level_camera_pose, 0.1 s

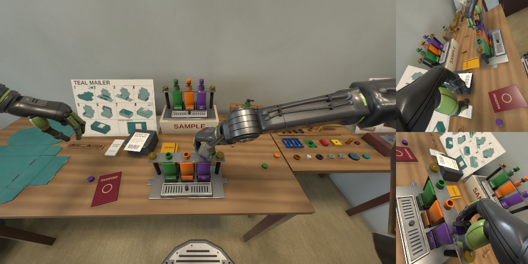R 23 388 299, 0 100 0, -65 0 76, 27, tips 15 24 124, 24 66 126, 6 67 126, -10 40 66, -22 39 60. L -397 293 295, 0 100 0, -88 1 -47, 14, tips 15 -32 124, 23 -61 126, 7 -61 125, -10 -40 66, -21 -39 59. Base. Head 0 43. Camera 531, 0 68 73, 100 0 0
R506597325500600500435500576027t500500500i500500500m500500500r500500500l500500500 L401573324500600500412501453014t500500500i500500500m500500500r500500500l500500500 B500500500 E500500

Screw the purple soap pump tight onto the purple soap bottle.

R506597325500600500435500576011t500505499i499496499m500498499r500500499 Li500499500m500499499
